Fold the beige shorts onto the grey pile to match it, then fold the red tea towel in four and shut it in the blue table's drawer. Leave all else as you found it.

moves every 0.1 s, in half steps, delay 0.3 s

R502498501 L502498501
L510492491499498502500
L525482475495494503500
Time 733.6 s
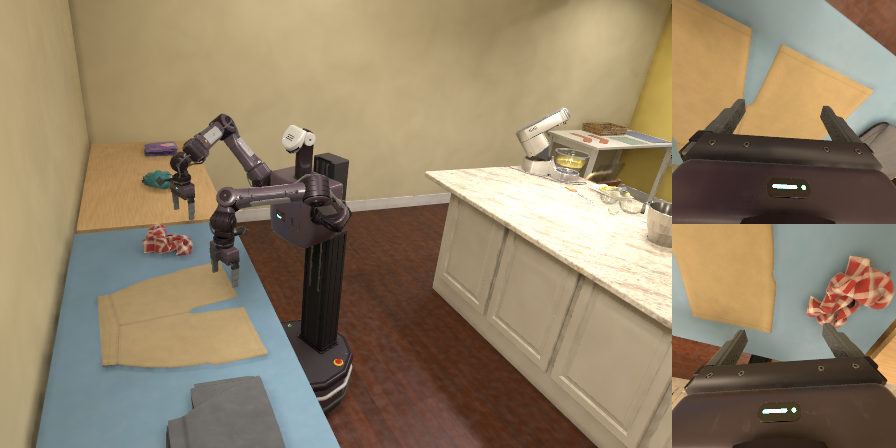C525 R363707679500600500429500570110e388633751 L422725595500600500571500429110e495643610

L539470457491492506500
L550458444488490509500
L555456439486488510500e558488500
L556454436485486508500e554488503
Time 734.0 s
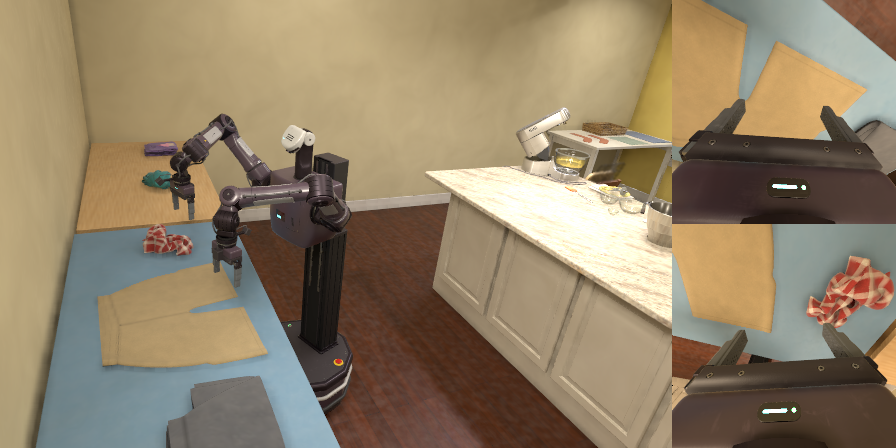C525 R363707679500600500429500570110e388633751 L425722591498600497573500431110e498642610

L555454439487486507500e550492502
L553456439488488509500e548496502
L554456437486488510500
L554454437485486508500
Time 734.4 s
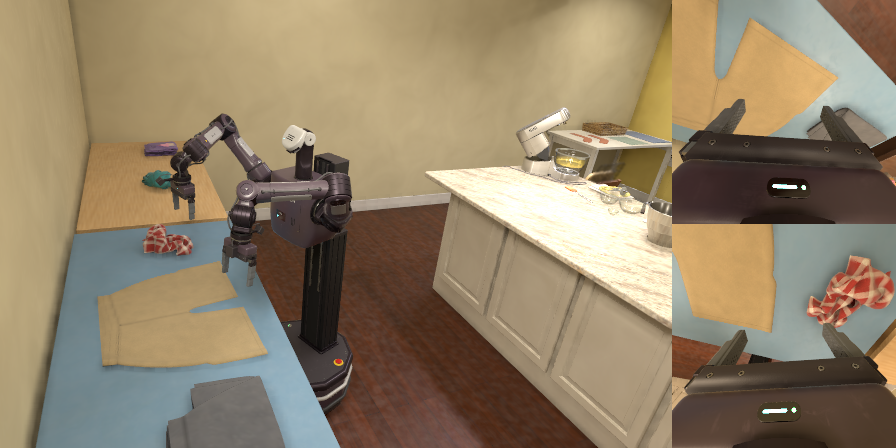C525 R363706679500600500429500570110e388633751 L437712577492599487579498439110e512640609

L555454439485486508500
L555454439486488510500
L555454439486488510500e535500508
L555454439485488508500e527498510
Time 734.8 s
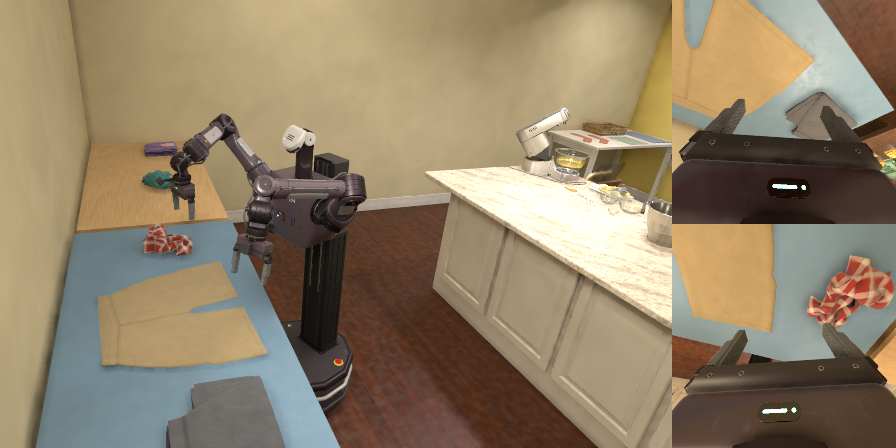C525 R363706679500600500429500570110e388633751 L448703562487596476585499447110e524640610

L545460450487490507500e519506501
R500500502 L531472466493492506500e513514493
L516484482497494503500e502510491
L507494494498498500500e497504495
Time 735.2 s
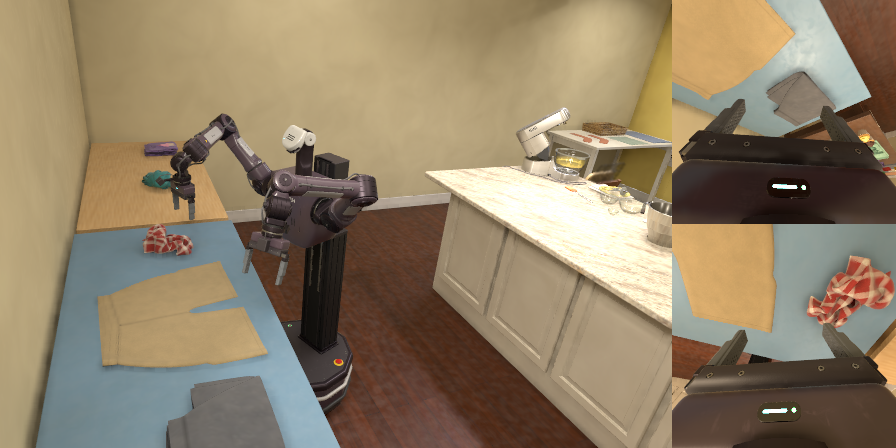C525 R363706679500600500429500570110e388633751 L460693548483592465589500455110e534640612

Le495500497
hold
hold
hold
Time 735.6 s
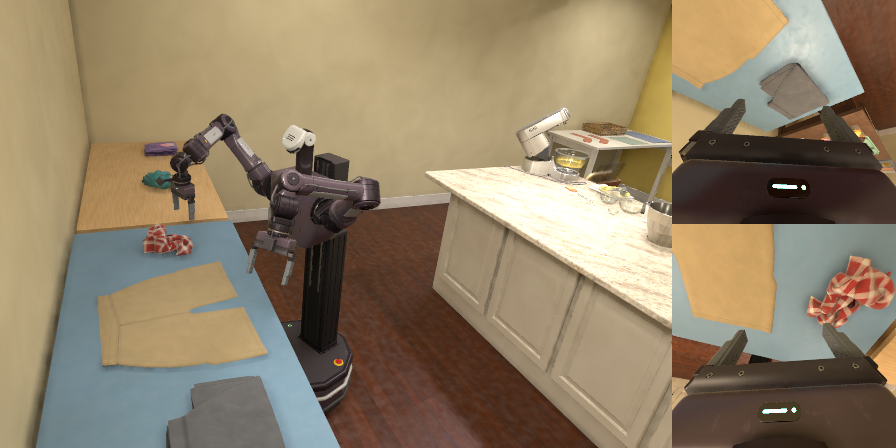C525 R363707679500600500429500570110e388633751 L463690544482591462591501458110e536642610

L501498504
L501498506
hold
hold
hold
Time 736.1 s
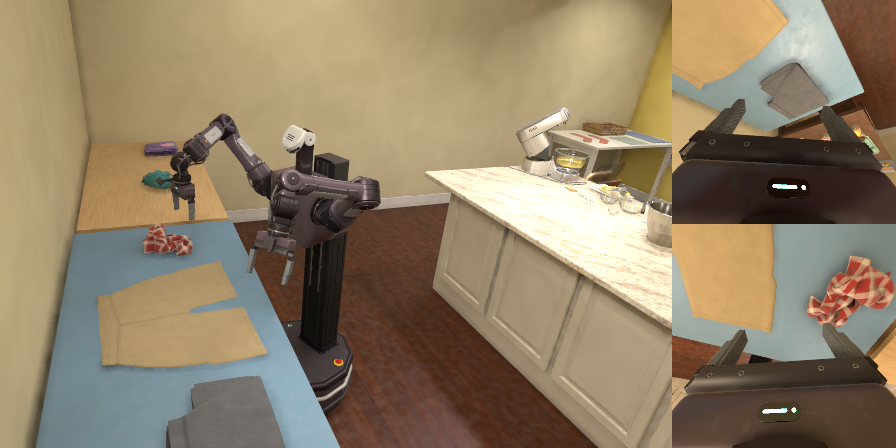C525 R363707679500600500429500570110e388633751 L463690545482591462591500458110e537642610

R500496502 L500494502
R500486502e499488494 L500486502e493488498
R501474504e499476496 L501474504e493474498
R501464504e499466496 L501464504e494464500
R501456504e500460494 L501454504e492460500
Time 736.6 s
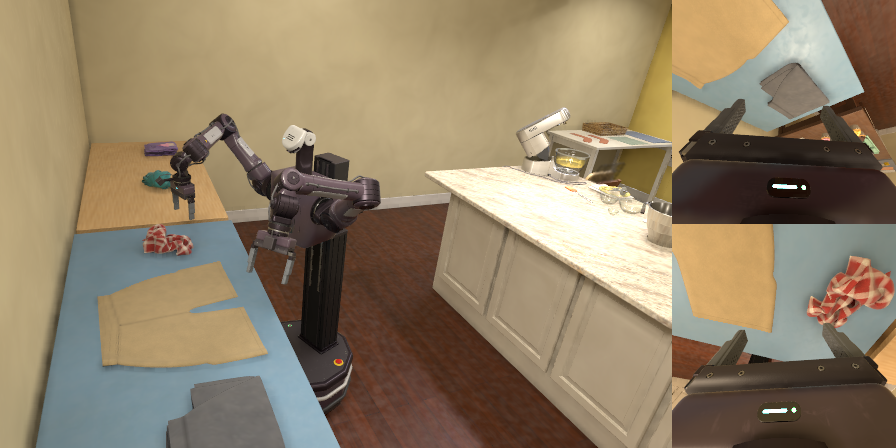C525 R363706679500600500429500570110e388632751 L463689545482591462591500458110e537642611

R500450502e504456491 L501448504e490456500
R500456502e502458493 L500454502e492458500
R500462502e499462494 L500460502e493460498
R500460502e497462495 L500460502e493462498
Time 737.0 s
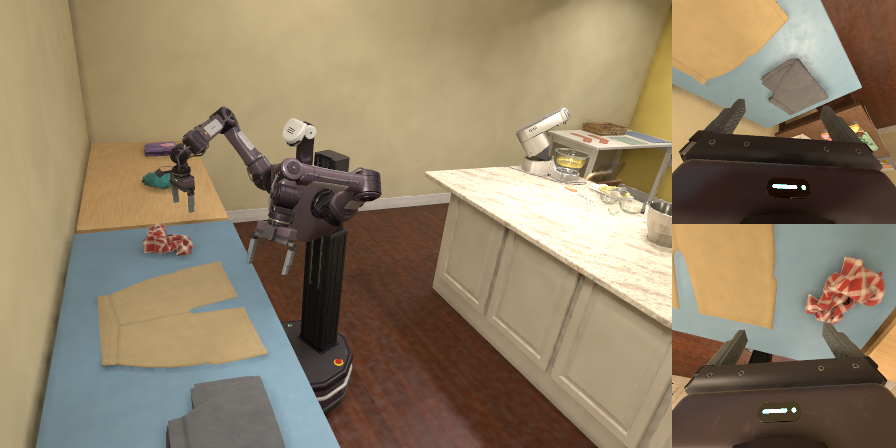C525 R363697679500600500429500570110e389625751 L463681545482591462591501458110e536635611

R500458502e499462494 L501458504e493460498
R501462504e499462494 L501462504e495462497
R501462504e499462494 L501460504e495460497
R500460502e499460494 L500458502e494458500
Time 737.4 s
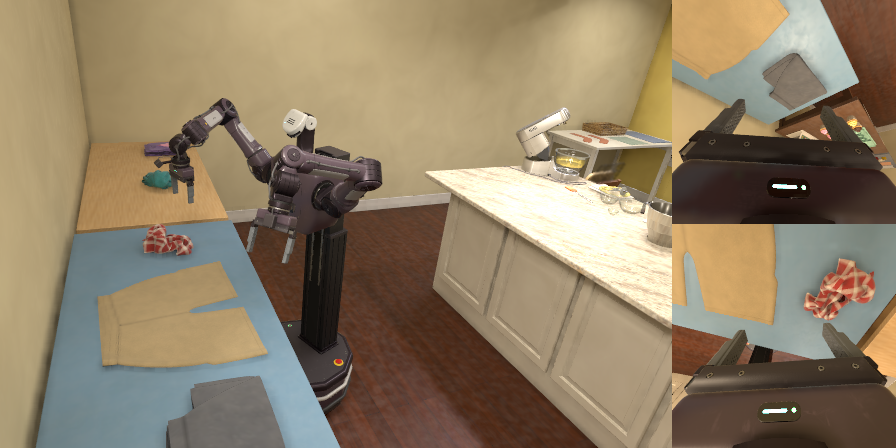C525 R363688679500600500429500570110e389616751 L463671545482591462591500458110e536626611

R500460502e499460494 L500458502e494458500
R501460504e499460494 L503460503e495460497
R501460504e499460494 L503458503e495460497
R502460501e499460494 L500458502e493460498
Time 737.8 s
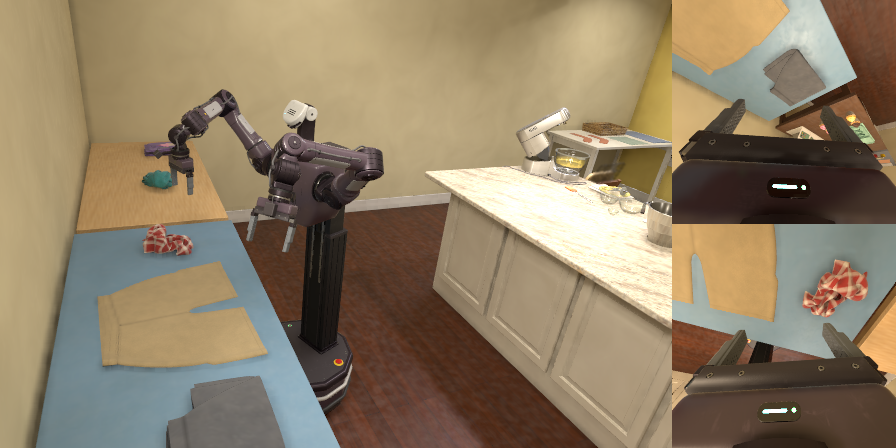C525 R363679679500600500429500570110e389607751 L463662545482591462591500458110e536617611

R502460501e499460494 L500460502e493460498
R501458504e499460494 L501458504e493458498
R501462504e497462495 L501462504e495460497
R500472502e493466496 L501472504e497464497
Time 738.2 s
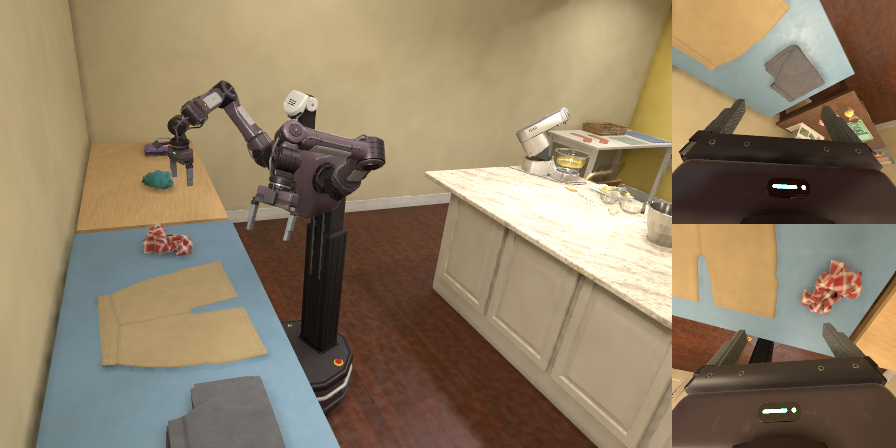C525 R363670679500600500429500570110e389598751 L463653545482591462591500458110e536608611

R500486502e495480495 L501484504e497478497
hold
hold
hold
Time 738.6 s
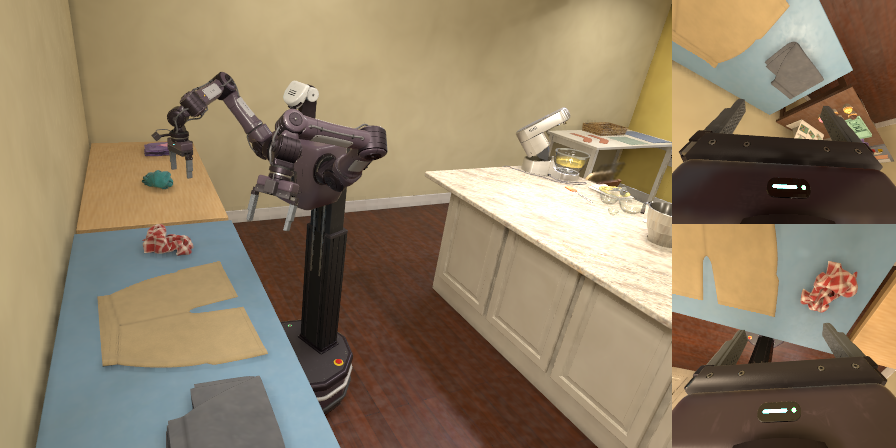C525 R363663679500600500429500570110e388590751 L463646545482591462591500458110e537599611

hold
hold
B500501499
R501498504 B500504496
B500509491
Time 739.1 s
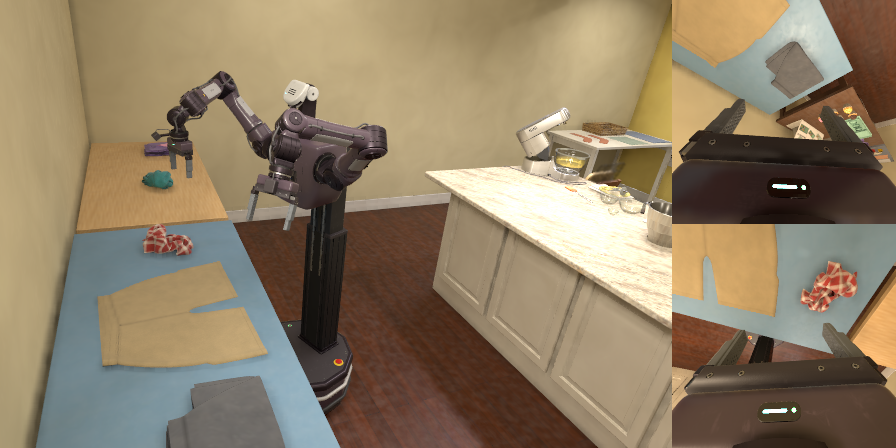C525 R363663679500600500429500570110e388589751 L463646545482591462591500458110e537599611

B500515486
B501521481
B501526476
B501530472
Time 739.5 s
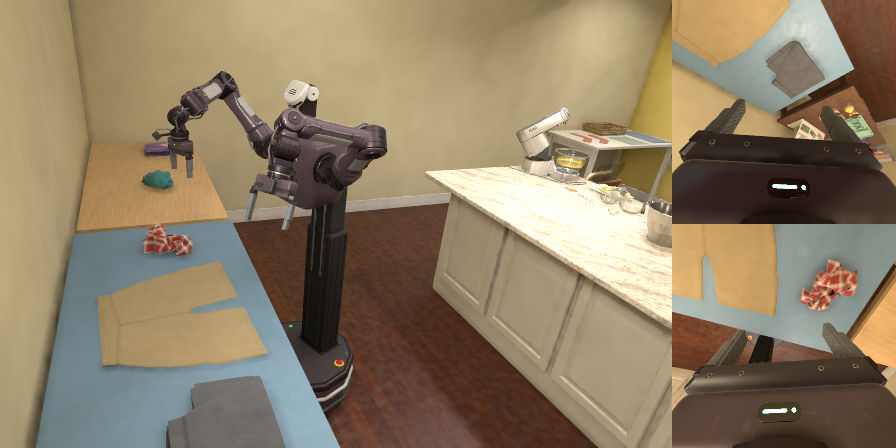C525 R363663680500600500430500571110e390589751 L462646544481591462590500457110e537599609

L504500499 B501534468
B502539464
B502543460
B502546456
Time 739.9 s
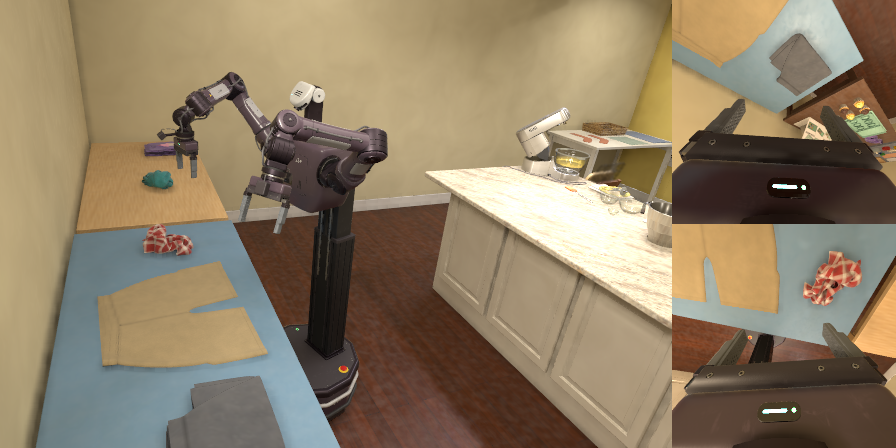C525 R369663681500600500435500576110e400589750 L457646538479591464587500450110e536599597

B503550453
B503553451
B503555448
B504558446
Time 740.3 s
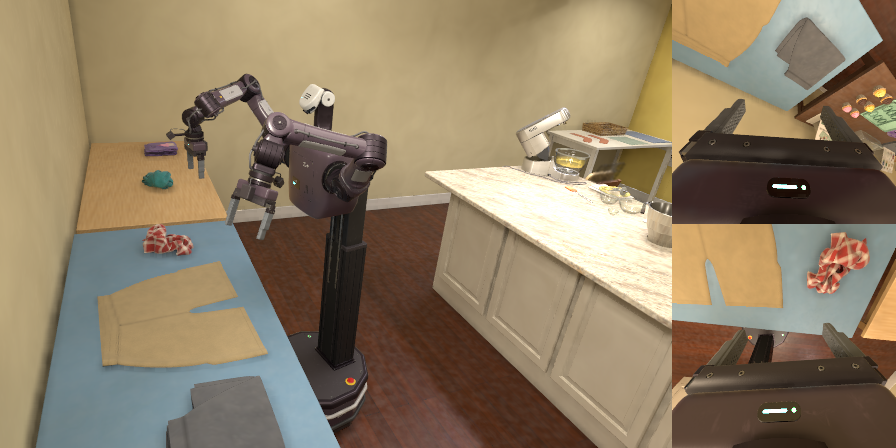C525 R378663682500600500445500584110e417589747 L448646529474591466580500440110e533599578

B504560444
B504561443
B504562442
B504562441
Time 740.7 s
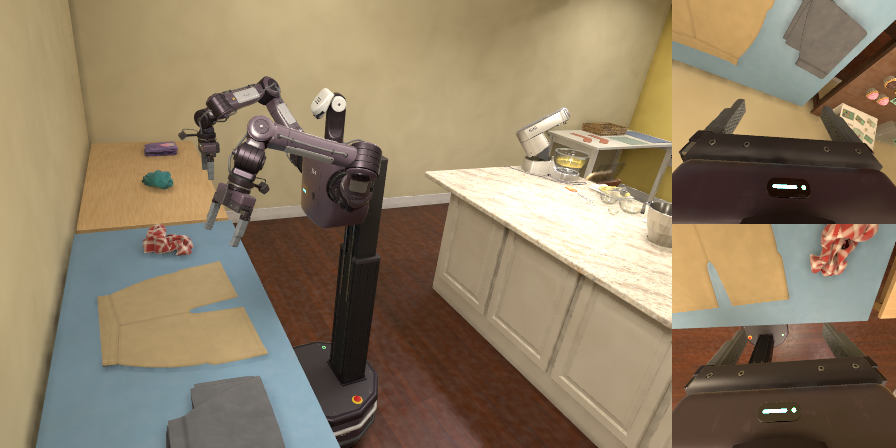C525 R389663681500600500459500591110e439589739 L434646519469591471569500428110e526599554

B504562441
B504562442
B504562442
B504560443
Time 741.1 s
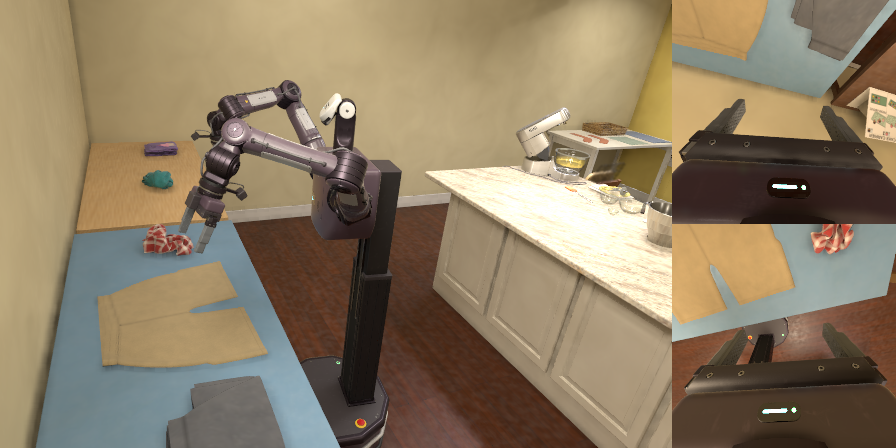C525 R402663678500600500477500597110e461589726 L416646511465591477555500416110e513599528

B504559445
B503557447
B503554449
B503551452
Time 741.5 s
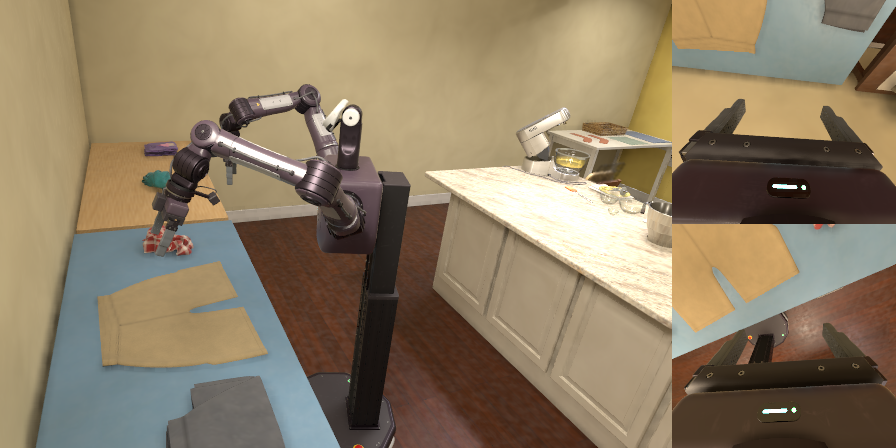C525 R414663672500600500495500600110e481589709 L398646505461591484539500408110e496599505

B503548455
B502544458
B502541461
B501537466
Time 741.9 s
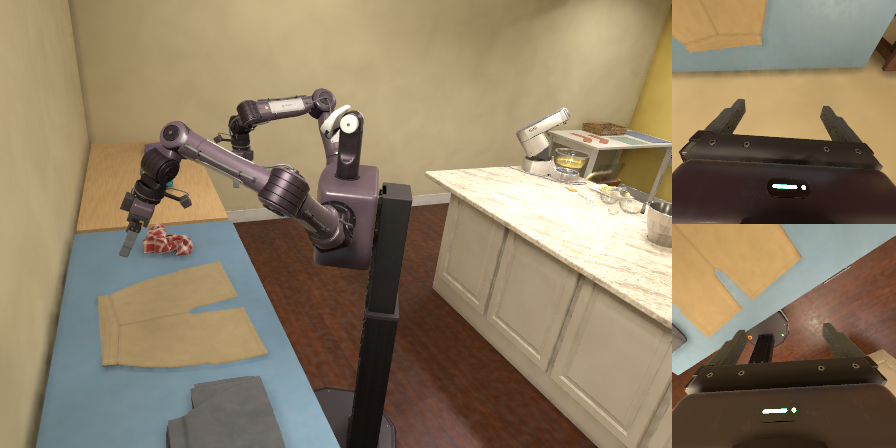C525 R423663666500600500511500599110e495589691 L381646504459591491524501403110e478599488

B501532470
B501527474
B501522479
B501517484
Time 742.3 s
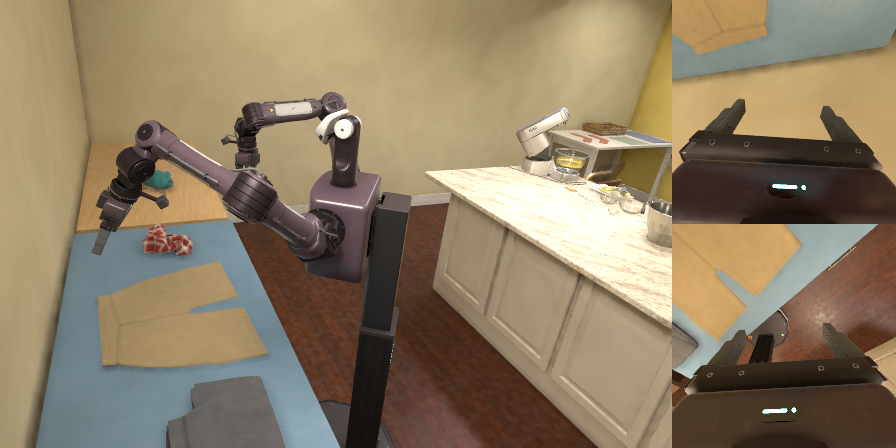C525 R430663660500600500523500597110e505589677 L368646504458591496512500401110e462599477

B500512488
B500508493
hold
hold
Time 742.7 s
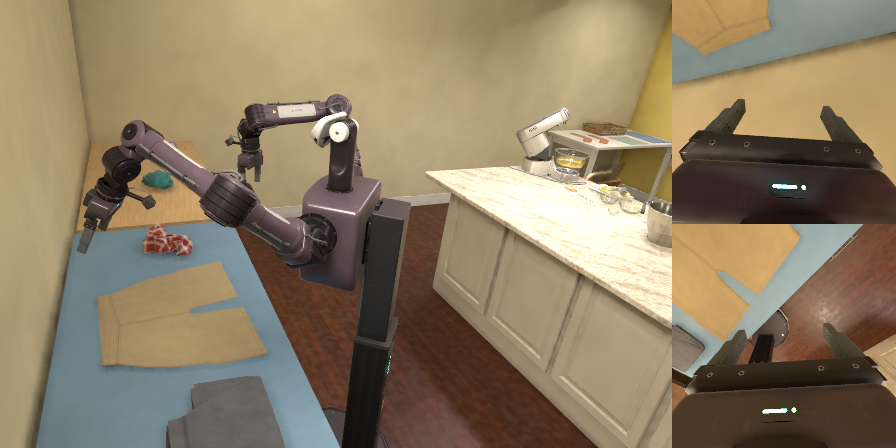C525 R433663657500600500529500596110e509589668 L361646505458591498505501400110e453599471

hold
hold
hold
hold
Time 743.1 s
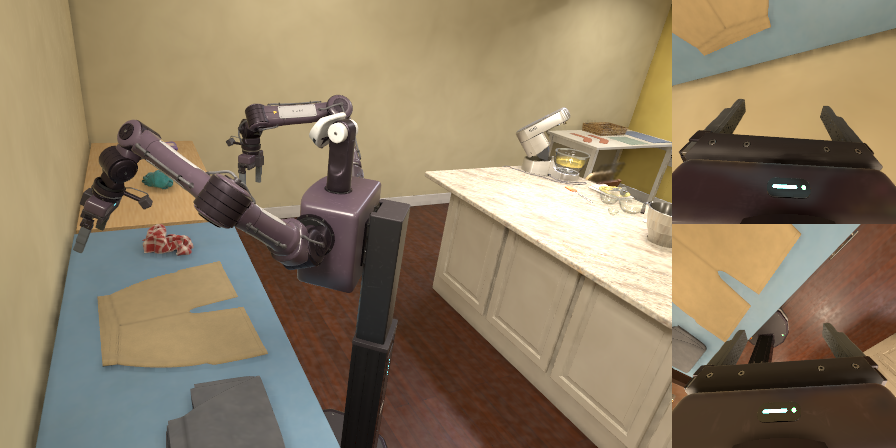C525 R434663656500600500531500595110e509589667 L359646506458591499504500400110e451599470

hold
hold
R505500505498502500500
R510500508
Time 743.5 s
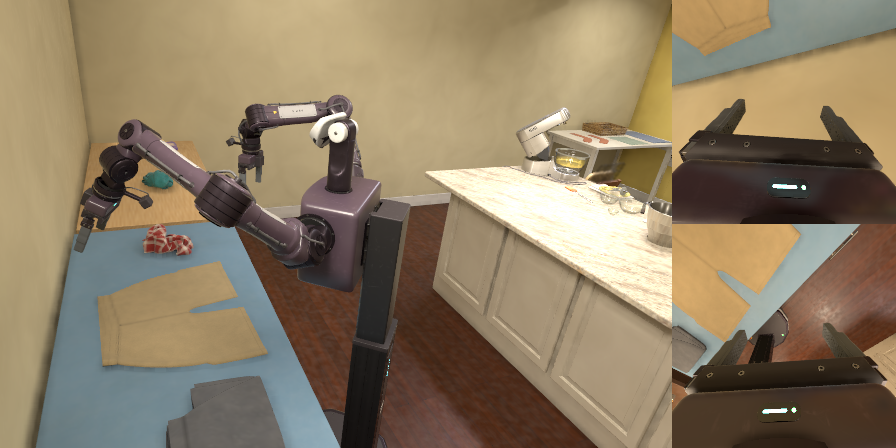C525 R434663656500600500531500595110e509589667 L359646506458591499504500400110e451599470

R513500511496504501500
R516500513494508501500
R518500516492508502500
R523502519490510502500e523510517
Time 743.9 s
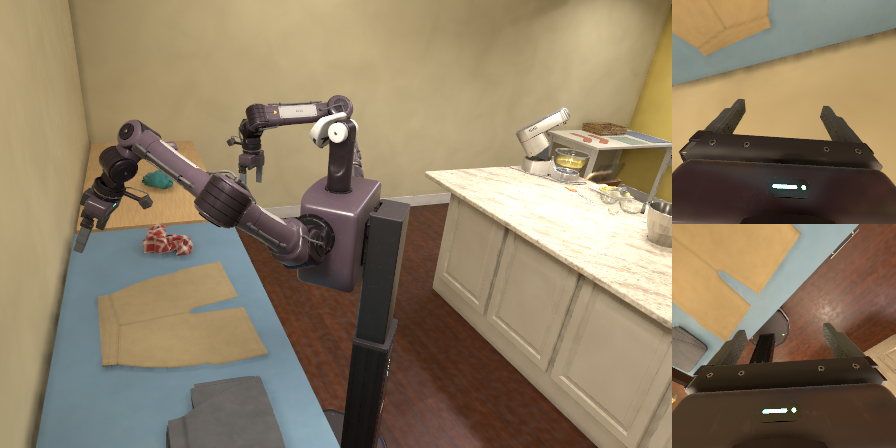C525 R434663657500600499531501595110e510589667 L359646506458591499504500400110e451599470

R528504520488512501500e527512518
R530506519486512501500e530516521
R531510517482512502500e533522525
R533514515480512503500e536528528
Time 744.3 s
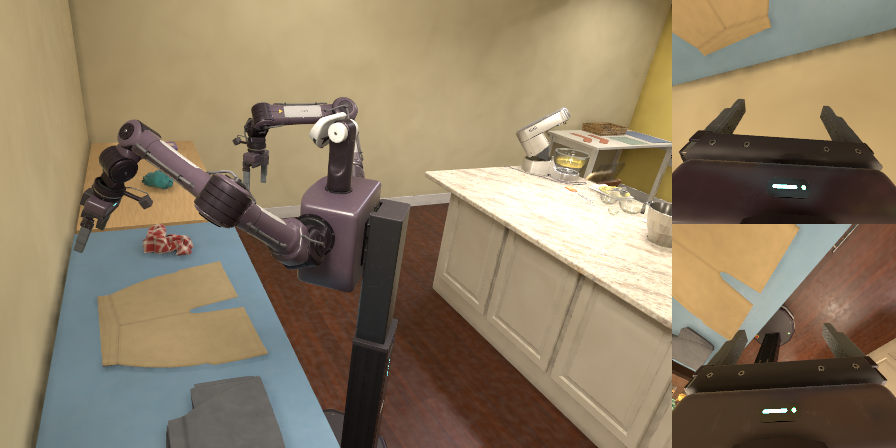C525 R438663660498600493538507592110e515591671 L359646506458591499504500400110e451599470

R534516512480512503500e536534530
R535518508478514501500e538538530
R537522499473512501500e538544530
R535524491469510501500e539552531
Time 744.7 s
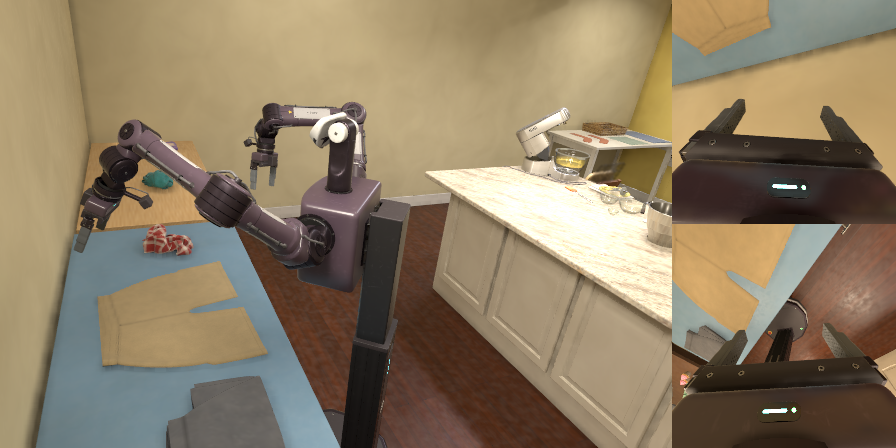C525 R444666664496598480546520587110e524597677 L359646506458591499504500400110e451599470

R533526483468510502500e538558530
R531528474468508502500e536564528
R524528465466506502500e533570527
R517528463464506505500e526576522
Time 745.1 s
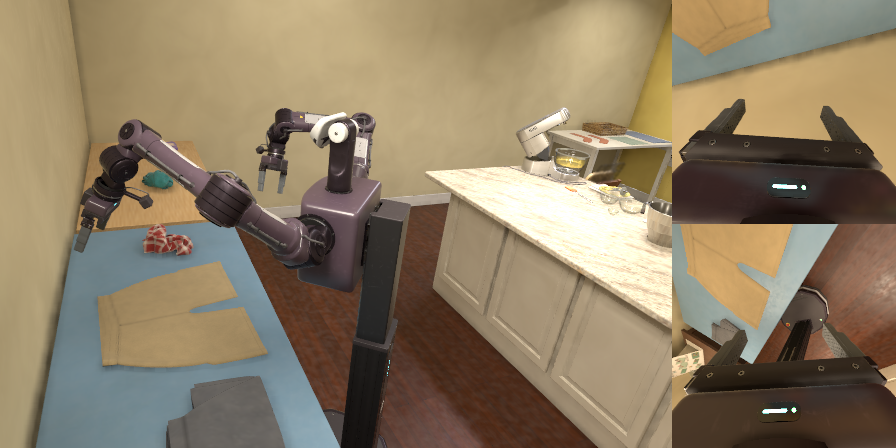C525 R451671664492592461553537576110e534607684 L359646506458591499504500400110e451599470

R512530464466506504500e521582519
R500532469468506506500e513588517
R488538470472508505500e501592514
R479540464474508504500e492594508
